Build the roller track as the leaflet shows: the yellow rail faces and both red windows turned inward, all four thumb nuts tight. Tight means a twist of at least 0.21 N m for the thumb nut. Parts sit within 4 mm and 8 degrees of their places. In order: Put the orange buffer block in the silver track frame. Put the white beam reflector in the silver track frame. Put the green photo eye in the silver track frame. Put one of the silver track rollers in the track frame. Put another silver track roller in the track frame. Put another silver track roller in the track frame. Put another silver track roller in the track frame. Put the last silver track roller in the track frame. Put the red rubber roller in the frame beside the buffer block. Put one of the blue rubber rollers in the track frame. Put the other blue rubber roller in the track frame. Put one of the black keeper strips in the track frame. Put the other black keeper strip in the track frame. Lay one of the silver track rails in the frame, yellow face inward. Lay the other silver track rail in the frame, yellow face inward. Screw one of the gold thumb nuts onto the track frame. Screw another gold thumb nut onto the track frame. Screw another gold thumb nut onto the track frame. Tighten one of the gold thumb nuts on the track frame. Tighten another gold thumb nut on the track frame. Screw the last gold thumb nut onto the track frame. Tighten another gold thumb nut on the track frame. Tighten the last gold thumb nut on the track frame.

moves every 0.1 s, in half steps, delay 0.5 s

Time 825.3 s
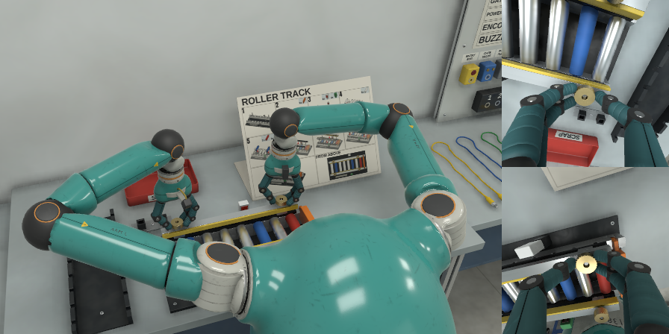C538 R523718501500600500599500514024t500479645i512520646m488520646e594671522 L459718478500600501414500449024t500521645i512480646m488480646e411663420

R502498499500606500500 L500500500498608501500i500507498
R502498499500610500500e504484499 L502498499500612500500t500489496m500507498
R500500500502612499500 L502498499500612500500
R499500498502612499500 L502498499500612500500e500500500
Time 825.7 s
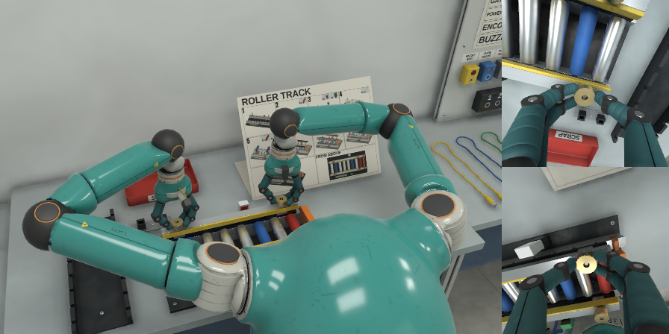C538 R523718501500600500600500508021t500480645i512518645m488519646e594672522 L459718478500600501412501453022t500520645i512482646m488482646e411663421

R499498498501612502500 L502500499498612501500
R499498498501610502500 L501500497499610503500
R499498498500610500500e501482497 L501498497500610500500
R497498499500610500500 L501498497500612500500
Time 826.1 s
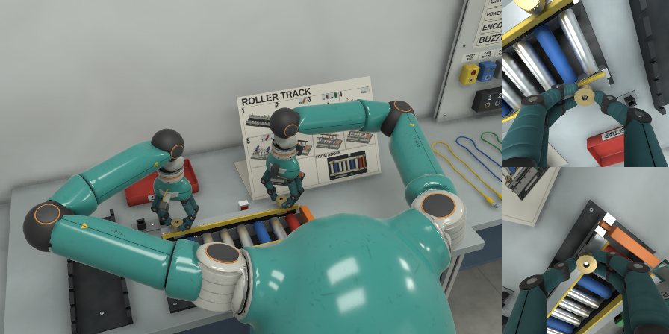C538 R523718501500600500569500428021t500480645i512518645m488519646e595669522 L459718479501600500408501540021t500520645i512482646m488482646e411665421

R497498499501612502500 L499498498498612501500e501500504
R497498499501612502500 L499498498499612503500
R497498499500612500500e499484496 L499498498501612502500
R496498500500612500500 L499500498500612500500
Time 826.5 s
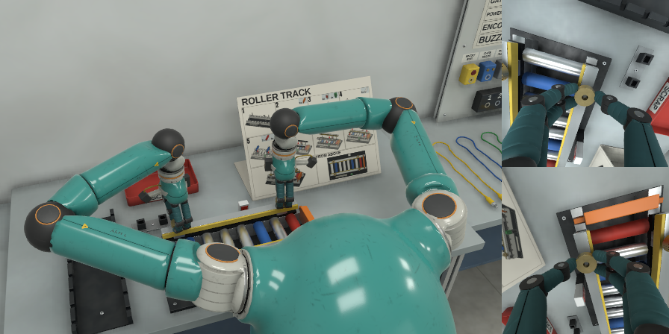C538 R524718501501600500494500400021t500480645i512518645m488519646e595666521 L459718479500600500467500594021t500520645i512482646m488482646e411666422

R496498500501612502500e505480496 L499500498498610501500
R496498500501610502500 L499498498498610501500
R496498501501610502500 L499498498498612501500
R496498501500612500500e502478495 L497498499500612500500
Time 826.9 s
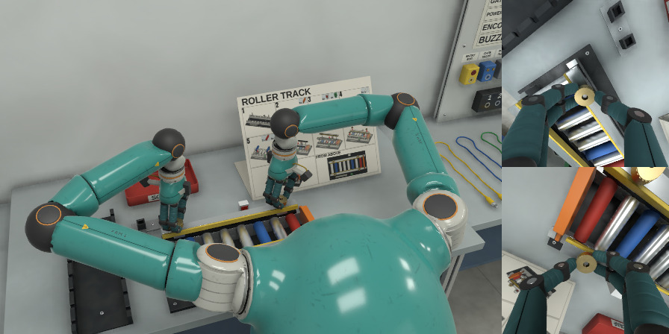C538 R524718501501600500422501437021t500480645i512518645m488519646e595662521 L459718479500600500548500588021t500520645i512482646m488482646e411666422

R496498501500612500500 L497498499500610500500e501500497
R496498501501612502500 L497498499501610502500
R496498501501612502500 L497498499501612502500
R498498501500612500500 L497498499498612501500
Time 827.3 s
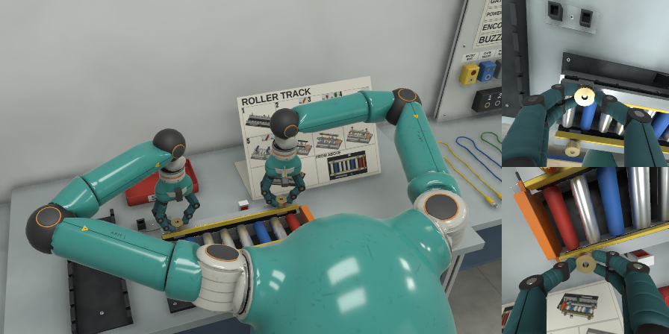C538 R524718501500600500401500514021t500479645i512518645m488518646e596659520 L459718479500600499597500524021t500520645i512482646m488482646e411668423

R496498501500610500500e502478493 L498498501498610501500
R498498501500610500500 L498498501500610500500e500502500
R498498501500612500500 L498498501501612502500
R499498503500612500500t500509497i500496499m500495498 L498498501501612502500t500492497i500506498m500505498
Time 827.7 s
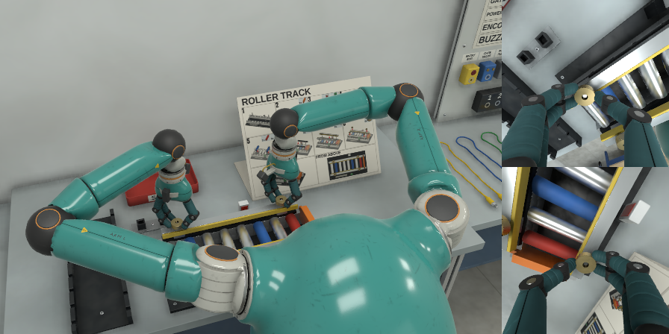C538 R524718501500600500444500583021t500480645i512518645m488518646e596655519 L459718478500600500584501445021t500520645i512482646m488482646e411669422

R498498501500612500500t500503499i500498499m500498499 L500498500498612501500t500497499i500502499m500502499
R498498501502596499500t500499500i500501500m500501500 L500498500498596501500t500501500i500499500m500499500e501500504
R500498500502520499500t500498500i500502500m500502500 L500498500500520500500t500502500i500498500m500498500
R500498500501436502500t500497500i500503500m500503500e501510504 L500498500502438499500t500503500i500497500m500497500
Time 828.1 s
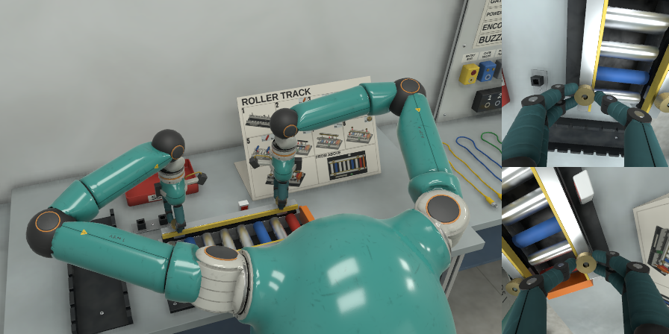C538 R524718501500600499523501597021t500480645i512518645m488518646e596650517 L459718478500600501516501401021t500520645i512482646m488482646e410670422

R500502500498396501500t500496500i500504500m500503500 L500500500502398499500t500504500i500496500m500496500
R501502502500390500500m500503500e501522508 L500500500500388500500t500504500i500495500m500495500
R500500500500390500500i500503500m500503500 L500502500499388498500m500495500
R502500499500388500500t500498500i500503501m500503500 L500500500501388497500t500502500i500497500
